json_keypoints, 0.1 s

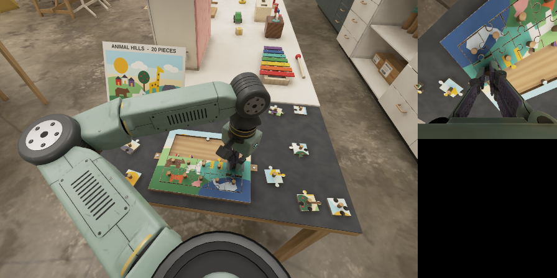R 563 -19 47, 0 0 -100, 55 84 0, 8. Base. Camera 233 12 529, 65 10 -75, 15 -99 0
{"arm": {"points": [563.2, -19.4, 166.6, 555.1, -31.1, 46.6, 570.5, -7.6, 46.5]}, "base": [0.0, 0.0, 0.000]}

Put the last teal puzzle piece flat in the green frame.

{"arm": {"points": [562.4, -19.5, 165.1, 557.3, -28.2, 45.1, 567.7, -10.7, 45.1]}, "base": [0.1, 0.0, 0.000]}
